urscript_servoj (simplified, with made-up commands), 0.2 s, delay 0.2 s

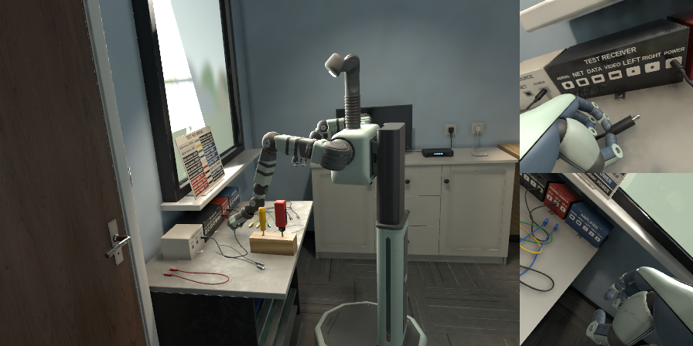R joints 138 82 40 106 47 -5 -72, 480 -382 193, -3 17 -99, 98 17 0, 9, tips 15 24 90, 14 55 92, 5 37 62, -8 34 56. L joints 104 -10 -3 93 11 33 66, 593 181 26, 35 -37 -86, -74 -68 -1, 0, tips 14 -30 90, 17 -44 91, 6 -37 53, -8 -35 48. Torso joints 735. Base. Camera -387 1612 739, 48 -84 -25, -88 -47 -8
right: servoj([2.4052, 1.4227, 0.6908, 1.8423, 0.8257, -0.0849, -1.2561])
right: rq_move(226)
right: set_thumb([0.015, 0.024, 0.090])
right: set_index([0.014, 0.055, 0.092])
right: set_middle([0.005, 0.037, 0.062])
right: set_ring([-0.008, 0.034, 0.056])
left: servoj([1.8161, -0.1744, -0.0520, 1.6172, 0.1948, 0.5822, 1.1559])
left: rq_move(255)
left: set_thumb([0.014, -0.030, 0.090])
left: set_index([0.017, -0.044, 0.091])
left: set_middle([0.006, -0.037, 0.053])
left: set_ring([-0.008, -0.035, 0.048])
set_torso([0.735])
set_base([0.000, 0.000, 0.0000])

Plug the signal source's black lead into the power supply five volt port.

right: servoj([2.4046, 1.4224, 0.6906, 1.8420, 0.8247, -0.0848, -1.2560])
right: set_middle([0.005, 0.037, 0.063])
left: servoj([1.8737, -0.1753, -0.0469, 1.6643, 0.1864, 0.5720, 1.1503])
left: set_thumb([0.015, -0.033, 0.088])
left: set_index([0.017, -0.041, 0.089])
left: set_middle([0.006, -0.037, 0.054])
set_base([0.000, 0.000, -0.0002])
